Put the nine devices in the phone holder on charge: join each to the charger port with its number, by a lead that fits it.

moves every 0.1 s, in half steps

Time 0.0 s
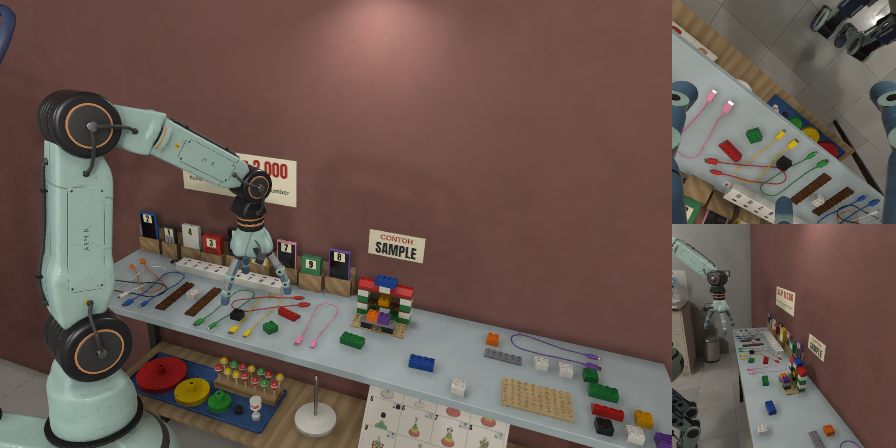C524 R453645497499600500401500516142t500418647i571541647m429541647e395542446

hold
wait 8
R497500503t500501500i499500500m501500500
R482496510t500512500i490494500m510494500
R464494520500502500500
R439498533499508498500t500511499i491495499m509495499
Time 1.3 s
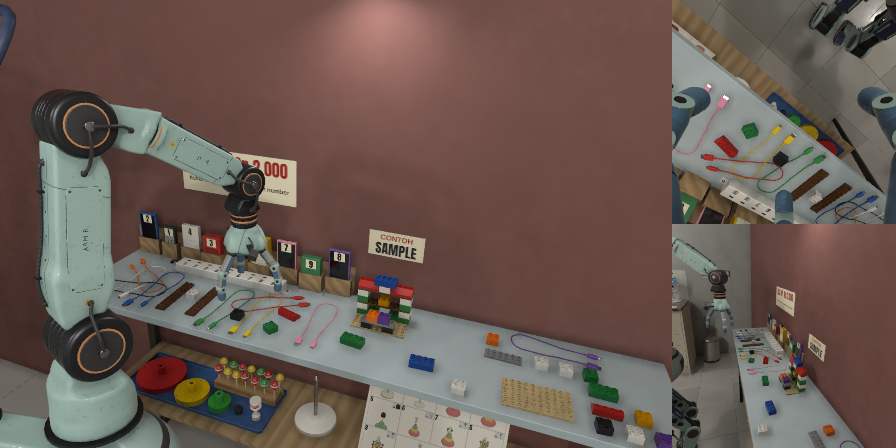C524 R447645500500600499401500517126t500429647i561535647m439535647e394542445

R418502546496518498500t500507499i491495499m509495499
R403506553496530498500t500506500i490495500m510495500
R393510559493540498500t500505500i490494500m510494500
R392514558492546496500t500506500i489494500m511494500
R390514559492550496500t500507500i490494500m510494500
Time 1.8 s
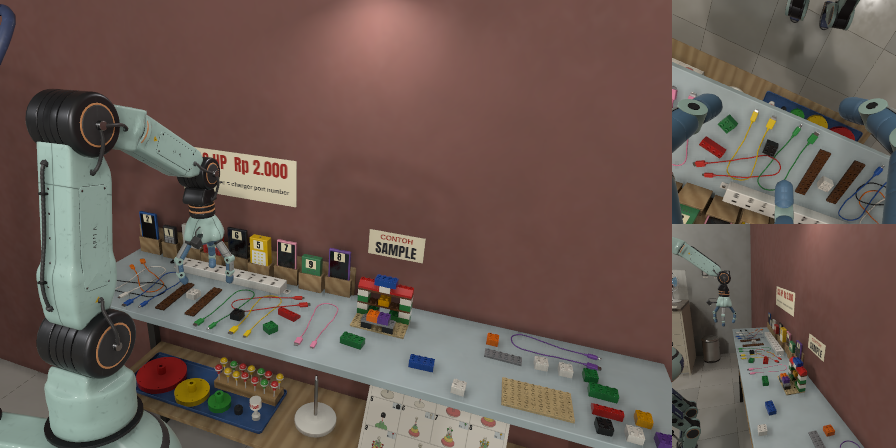C524 R420647514503600492413507548098t500438646i548528647m452528647e393542446

R396514556492552496500t500508500i490494500m510494500
R400514553490552498500t500508500i490494497m510494497
R405516552490552498500t500508500i490494493m510494493
R406516550492554496500t500509500i490494490m510494490
R406516550492554496500t500509500i489494489m511494489
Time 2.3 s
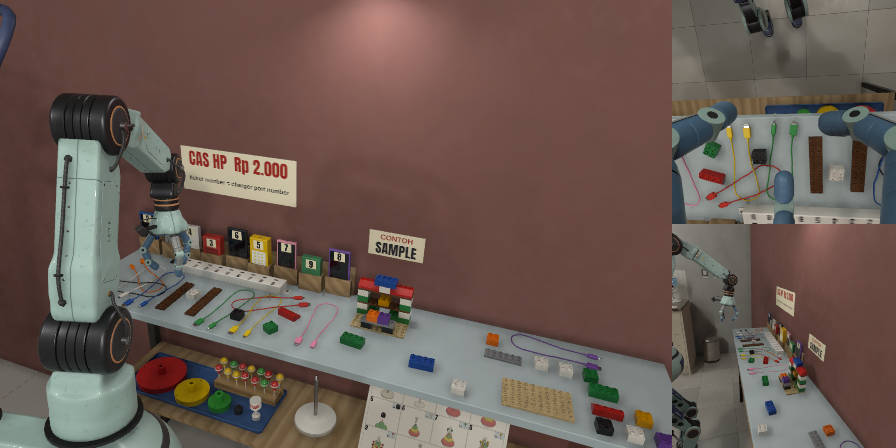C524 R394651528503598482446517583066t500451647i532518639m468518639e393545462

R406516550490552498500t500512494i490494492m510494492
R408518549490552498500t500512491i490494496m510494496
R405520552490554495500t500512488i492495498m508495498
R405520554490552495500t500512491
R400522555490552498500t500509495i497498500m503498500
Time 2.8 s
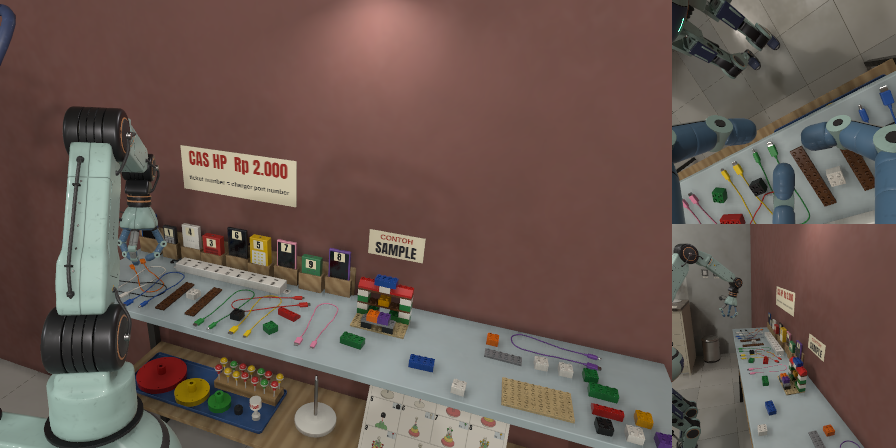C524 R368656541497596472492527596034t500470634i520511633m480511633e386554481

R397526558490550498500t500507498i498499500m502499500
R396530559492548496500t500505499
R399532557495542497500t500505500
R405532554496536498500t500503500
R422532545497524500500t500503500
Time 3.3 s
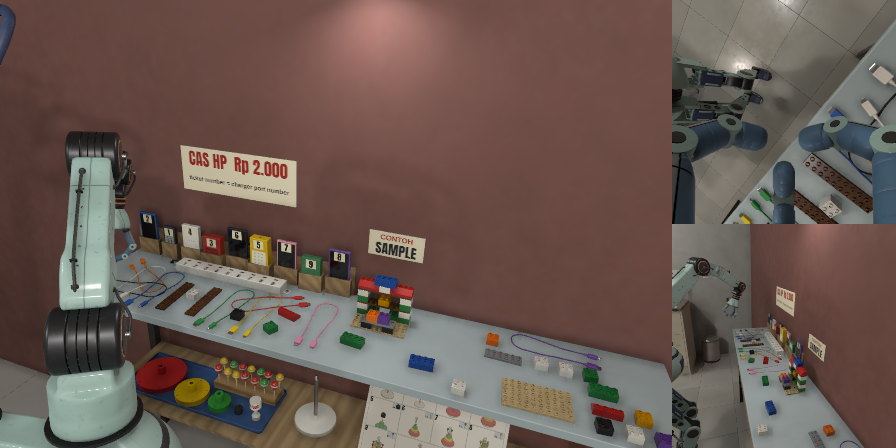C524 R341663556490594468530533589027t500477633i518511633m482511633e374570498

R440532535498514501500
R460530524
R476526515
R488516508
R497506503
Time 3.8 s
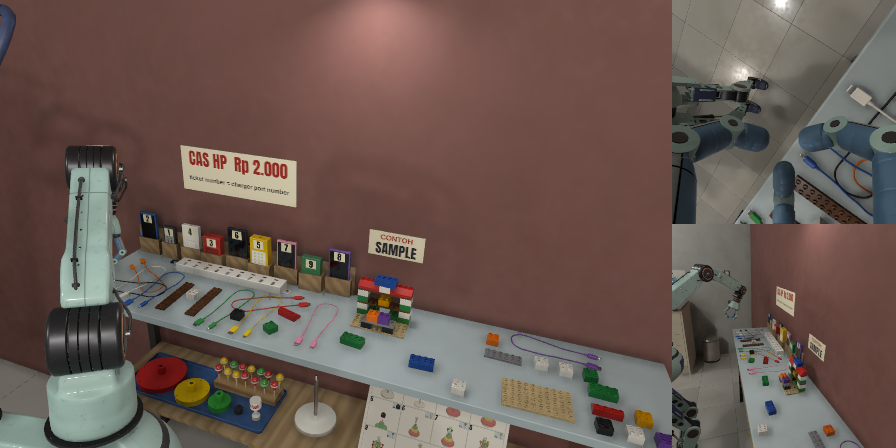C524 R333670561488594468533534588026t500479633i518511633m482511633e369579504

hold
hold
hold
B500497500
B500493500
B500490500
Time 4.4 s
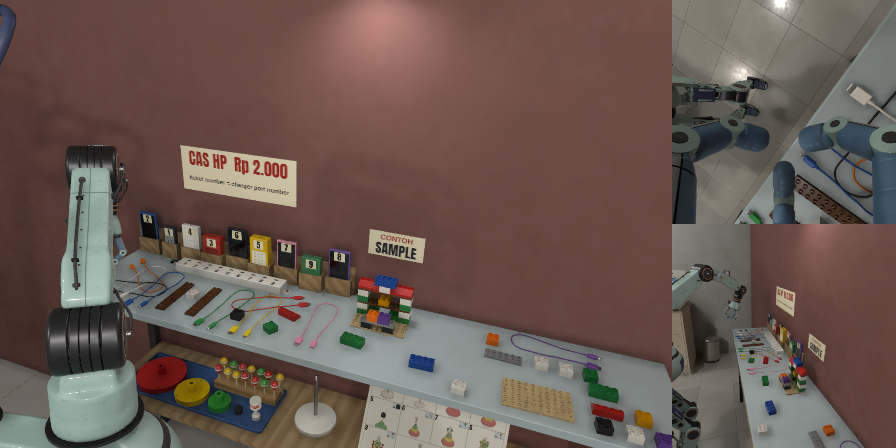C524 R334670561488594468533534588026t500479633i518511633m482511633e370579504

B500487500
B499484500
B499481500
B500478500
B500475500
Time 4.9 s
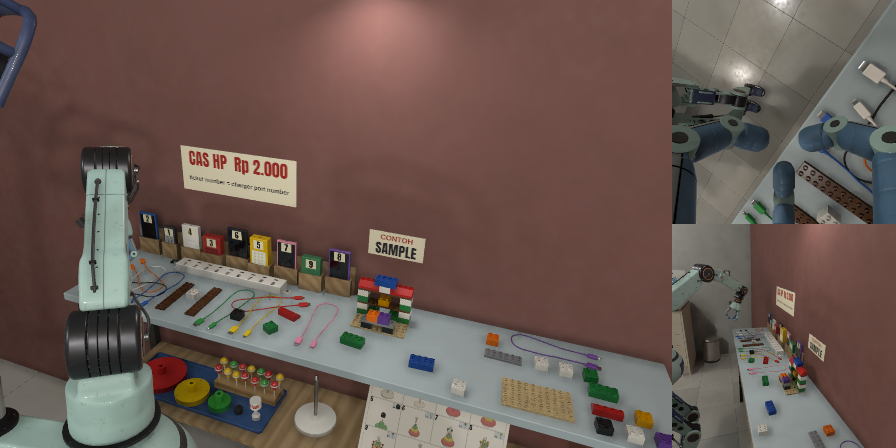C524 R343670559488594468533534588026t500479633i518511633m482511633e379579502

B499473500
B499470500
B499468501
B499466501
B500465500
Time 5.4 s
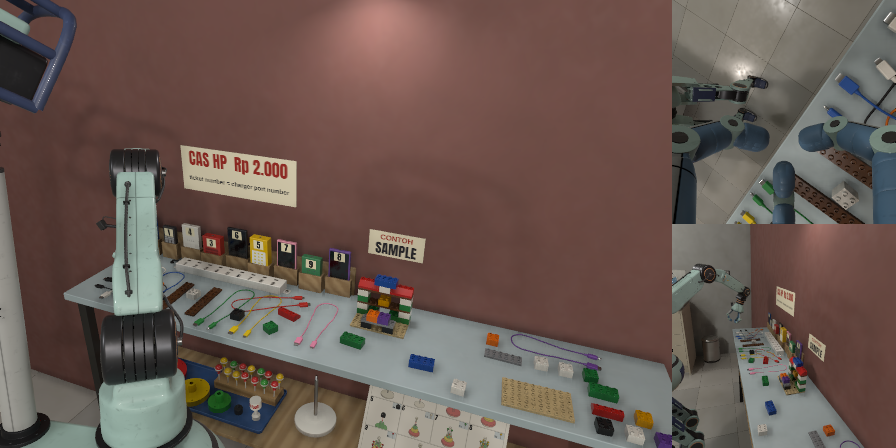C524 R359670556488594468533534588026t500479633i518511633m482511633e395579499

B500464500
B499462500
B499461500
B499461500
B499461500
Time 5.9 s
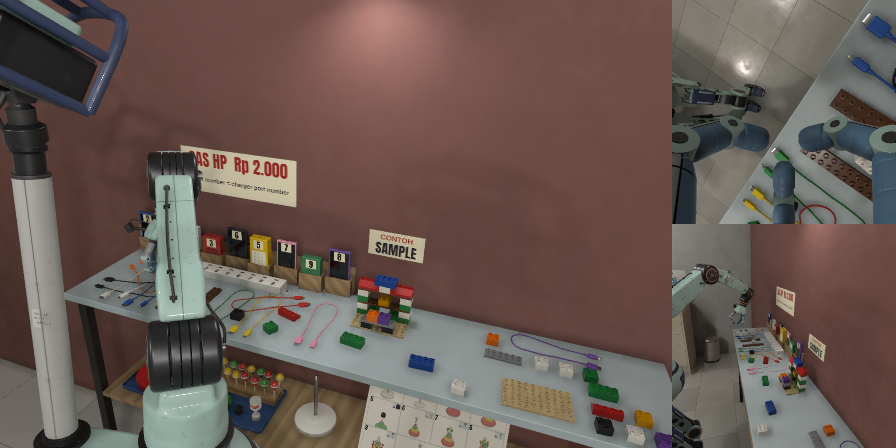C524 R380670552488594468533534588026t500479633i518511633m482511633e416579496

B499460500
B499461500
B499462501
B499463501
B499464500
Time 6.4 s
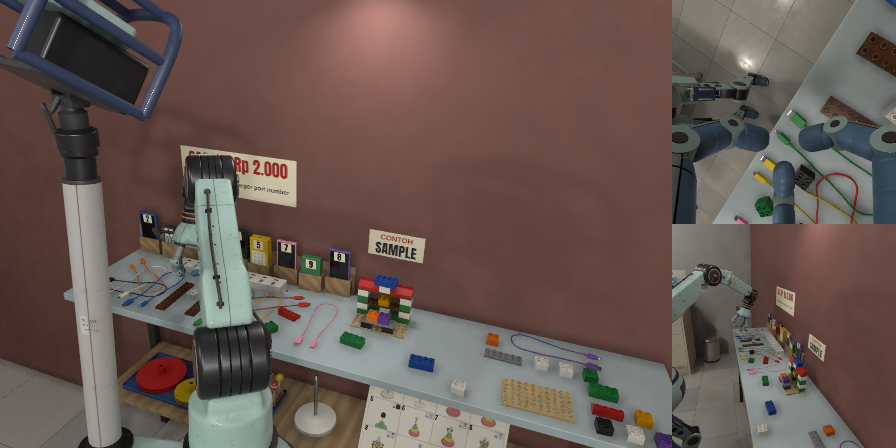C524 R400670548488594468533534588026t500479633i518511633m482511633e436579492

B500466500
B500467500
B499469500
B499471500
B499474500
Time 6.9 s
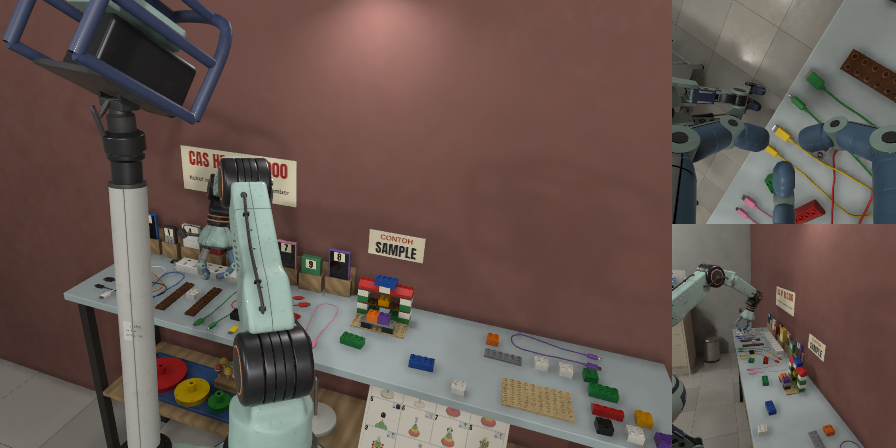C524 R417670545488594468533534588026t500479633i518511633m482511633e453579489

B500477500
B500480500
B500482500
B499485500
B499488500
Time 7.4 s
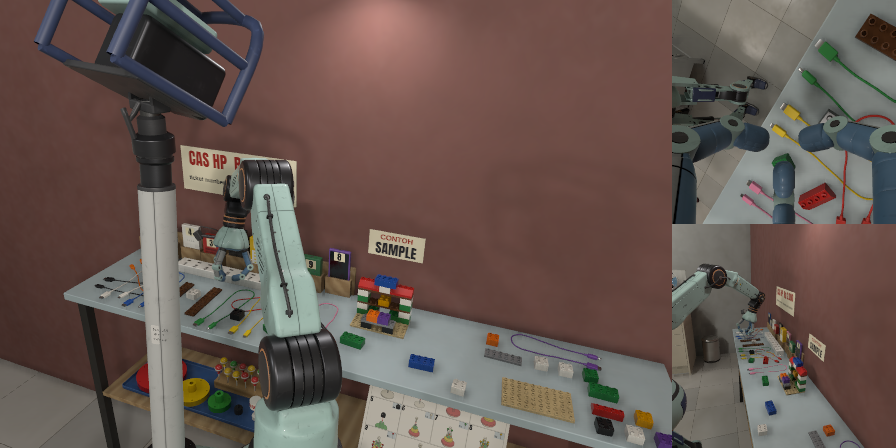C524 R428670543488594468533534588026t500479633i518511633m482511633e464579487

B500492500
B500496500
hold
hold
hold
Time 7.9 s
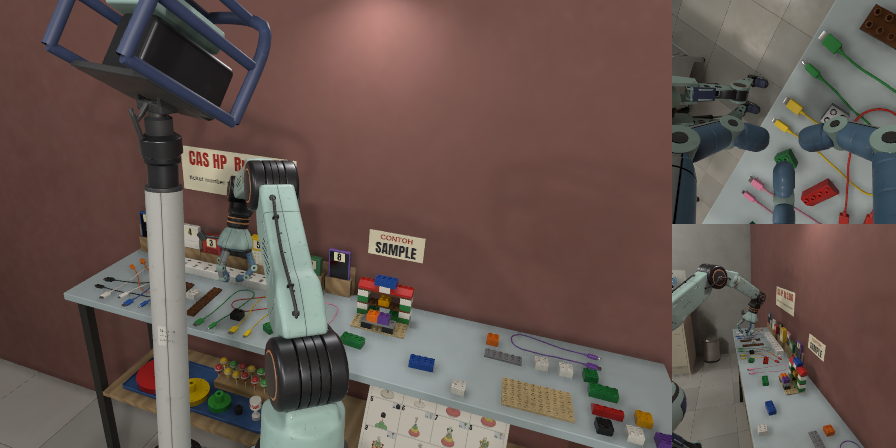C524 R430670542488594468533534588026t500479633i518511633m482511633e466579486

hold
hold
E511502
E536507
E569514
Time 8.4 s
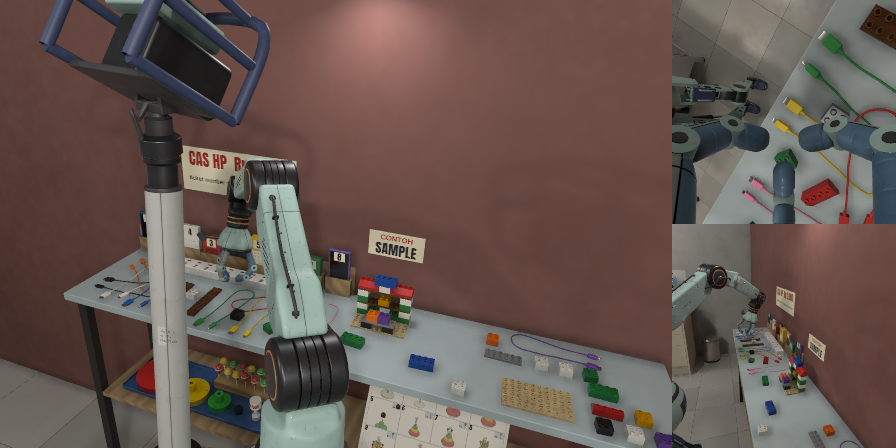C524 R430670542488594468533534588026t500479633i518511633m482511633e466579486

E602521
E624526
E634528
E628526
E608522
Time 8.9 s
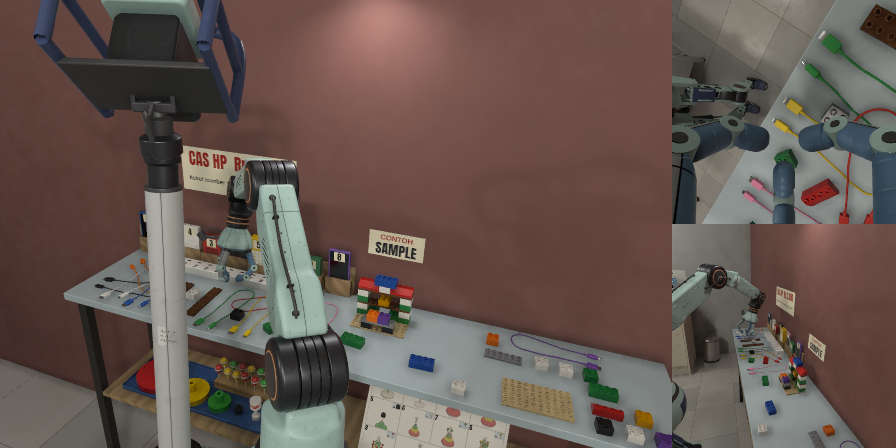C524 R430670543488594468533534588026t500479633i518511633m482511633e466579486

E574515
hold
hold
hold
hold
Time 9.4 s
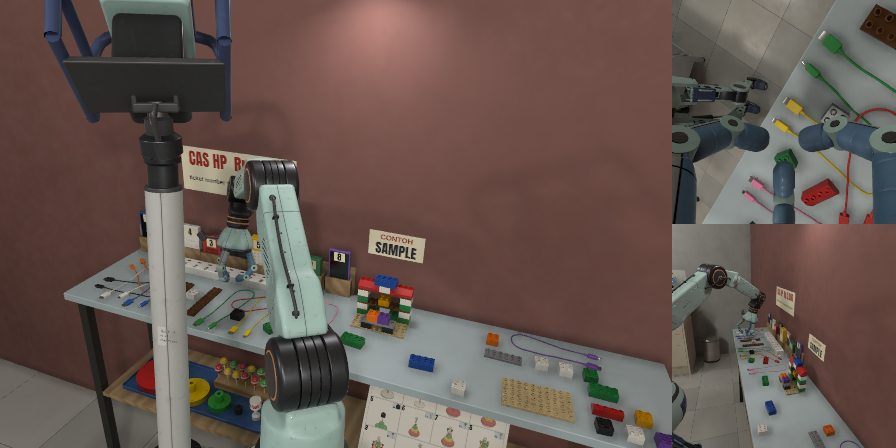C524 R430670543488594468533534588026t500479633i518511633m482511633e466579486

hold
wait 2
R504512499
R508526500
R510552500
R508570500500502500500
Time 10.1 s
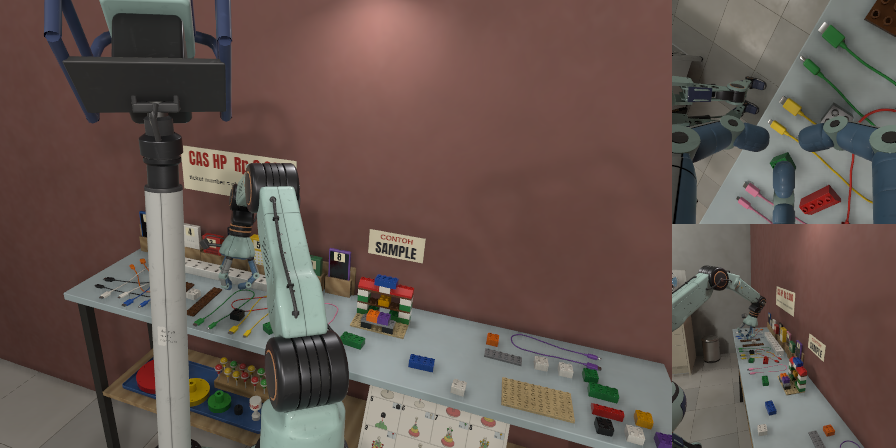C524 R431678542488594468533534588026t500479633i518511633m482511633e466581488

R506572499
R504564499
R504552501
R502538500
R500520500
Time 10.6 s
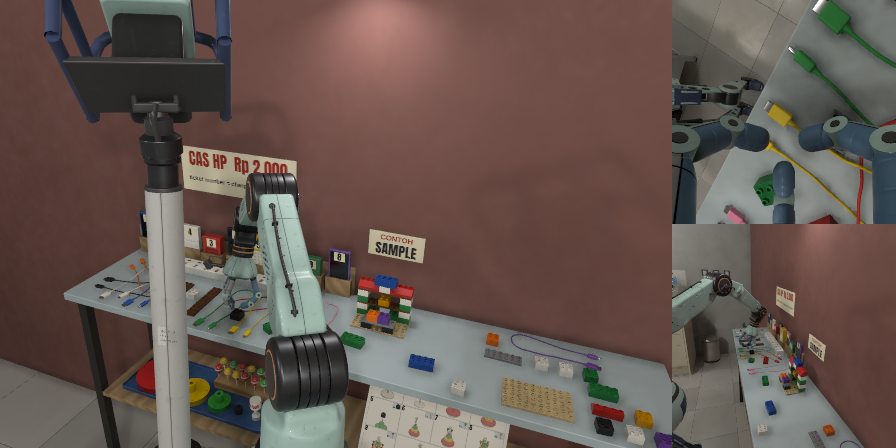C524 R432692542488594468534534588026t500479633i518511633m482511633e466588492

hold
hold
hold
Rt500512506
Rt500516501
Rt500522492
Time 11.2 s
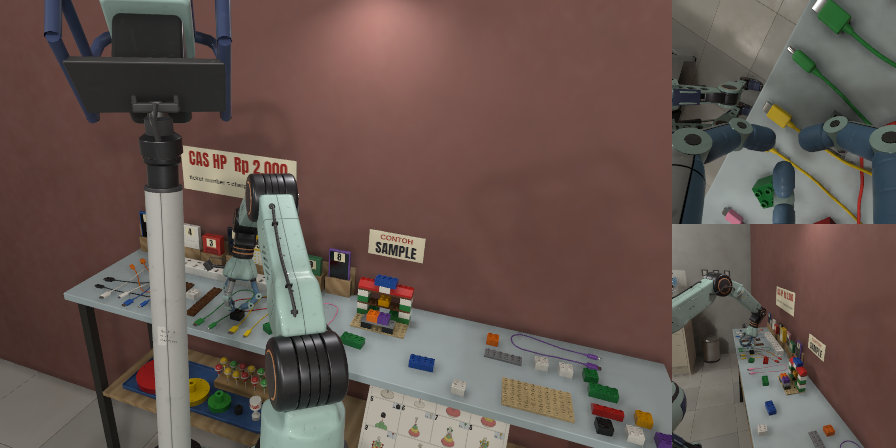C524 R432692542488594469534534588021t500487637i518511633m482511633e465588492

Rt500524485
Rt500523483
Rt500520481
Rt500518480
Rt500513484
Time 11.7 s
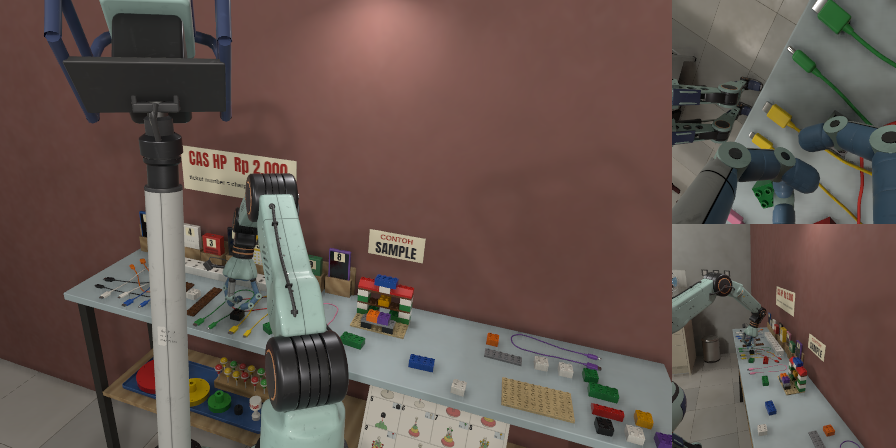C524 R432692542488594469534534588026t500521611i518511633m482511633e465588492

hold
hold
R497510487504500499500
R494522472509502496500
R493528468514502495500t500500501
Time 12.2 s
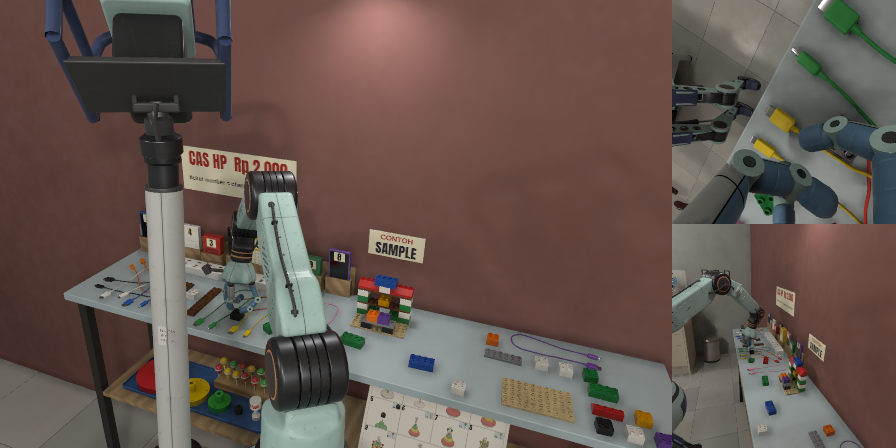C524 R432695539489595472535531589031t500529602i518511633m482511633e465585490

R494532472514502495500
R494532480512502494500
R496528489509502496500
R499516494
hold
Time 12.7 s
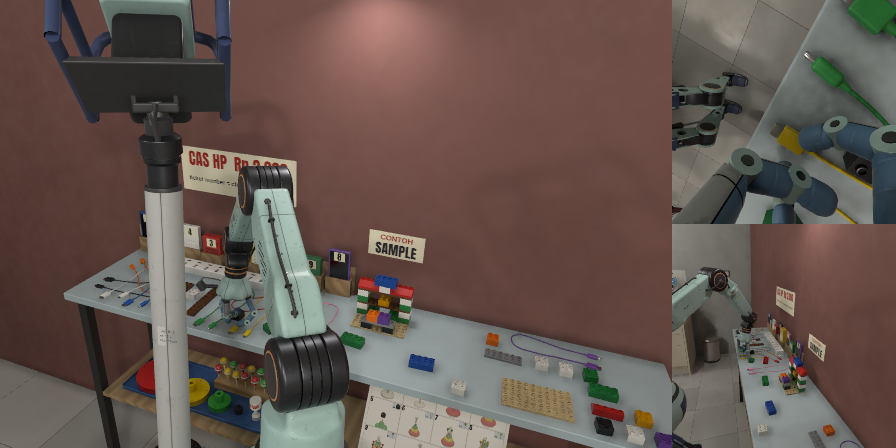C524 R431702535492598480537521591031t500528603i518511633m482511633e463583488

R500500500
hold
R500502500t500500498
R500514500500498500500t500500499
R502524500
R502526500t500500501
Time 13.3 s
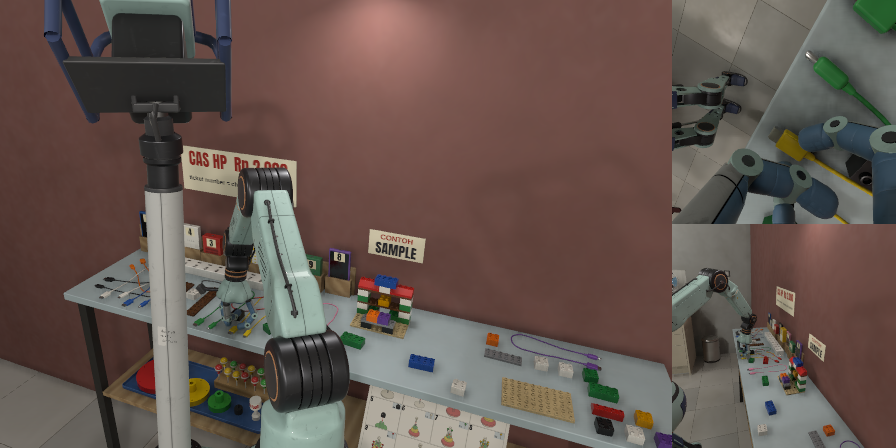C524 R431705535492598480536521591031t500529602i518511633m482511633e462584489

R500518500
R500510500
Rt500500498
R499504498500500500500
hold
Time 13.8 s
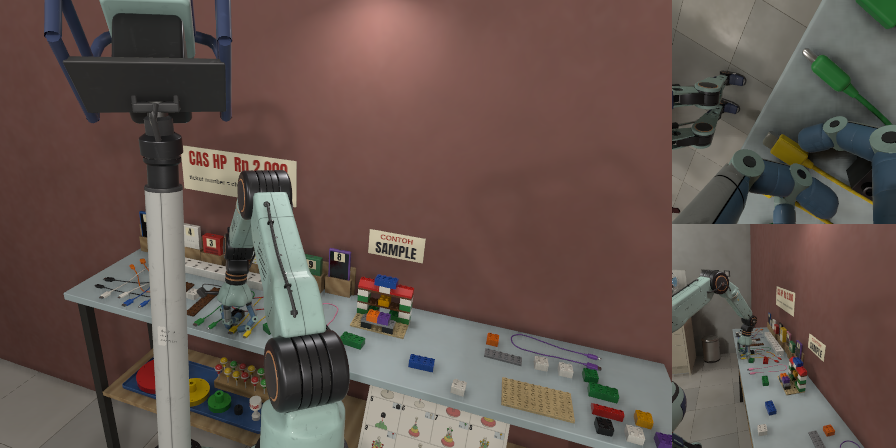C524 R431707535493598481536521591031t500529601i518510632m482511632e462585489

hold
R500500498500502500500t500500501
R500496498500504500500t500500502
hold
Rt500499498
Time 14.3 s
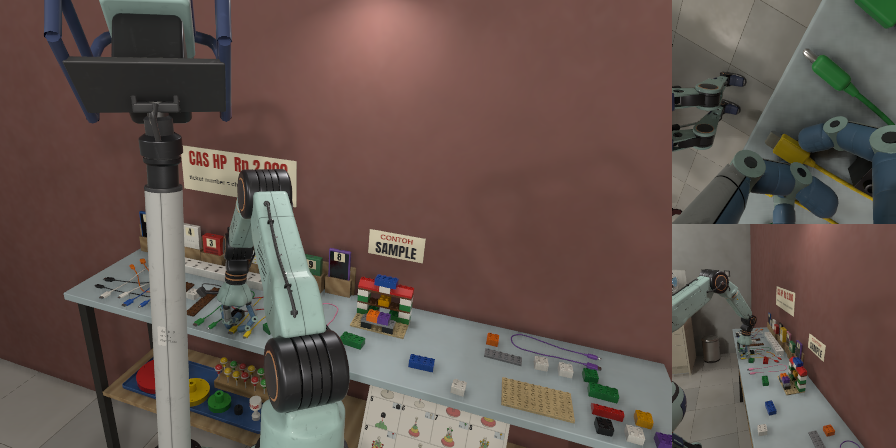C524 R431706535492598481537520590031t500528602i518511633m482511633e462585489

Rt500499499
Rt500499499
Rt500500498i496498501m504498501
Rt500500499
Ri493496495m507496495
Rt500500501i493496495m507496495
Rt500500502i493496495m507496495
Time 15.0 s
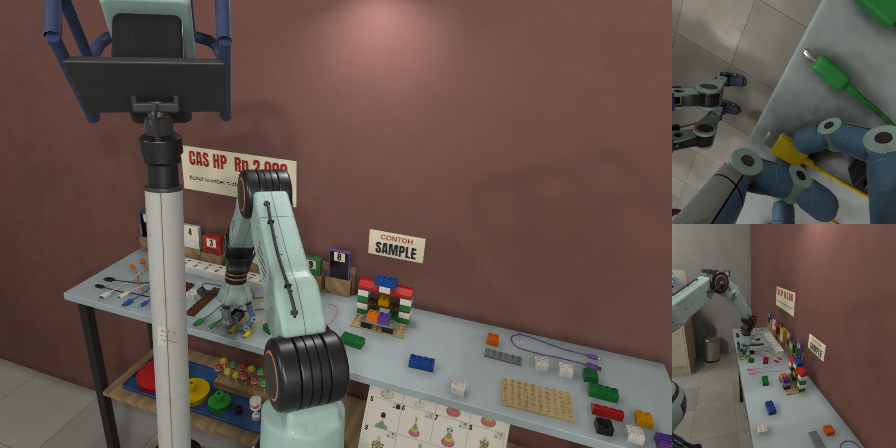C524 R431706535492598481537520590025t500528600i515507632m485507632e462585489

Ri492497495m508497495
Rt500500498i492499495m508499495
Rt500499498
hold
Rt500499498
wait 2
